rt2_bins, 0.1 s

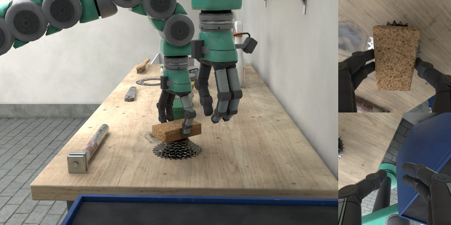R 501 -428 172, 0 0 -100, -43 -90 0, 24, tips 0 -21 146, 12 20 146, -12 20 147. L 643 -231 64, 0 0 -100, -32 -95 0, 57, tips 0 38 145, 12 -36 147, -12 -36 146. Camera -90 -794 379, 75 60 -29, 62 -78 -2

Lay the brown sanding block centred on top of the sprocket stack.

0 128 128 128 128 128 128 206 128 128 128 128 128 128 128 128 128 128 128 127 128 128 128 170 128 128 128 128 128 128 128 128 128
